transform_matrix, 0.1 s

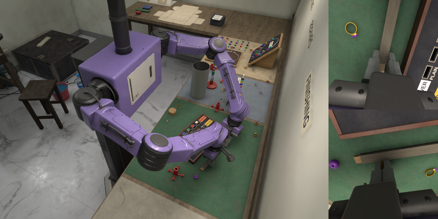R 492 -17 28, 6 -1 -100, 21 98 1, 5. L 511 137 17, -6 -26 -96, -97 23 0, 19. Base. Camera 563 -606 930, -34 62 -70, 88 47 -1
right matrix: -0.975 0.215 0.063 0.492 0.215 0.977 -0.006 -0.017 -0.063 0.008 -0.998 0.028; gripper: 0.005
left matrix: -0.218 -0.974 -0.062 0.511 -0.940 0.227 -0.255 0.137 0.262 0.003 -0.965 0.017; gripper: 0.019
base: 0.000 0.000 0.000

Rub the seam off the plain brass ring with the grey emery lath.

right matrix: -0.977 0.215 0.012 0.497 0.215 0.977 -0.003 0.002 -0.013 0.000 -1.000 0.028; gripper: 0.000
left matrix: -0.203 -0.978 -0.054 0.512 -0.944 0.210 -0.254 0.138 0.259 0.000 -0.966 0.016; gripper: 0.000
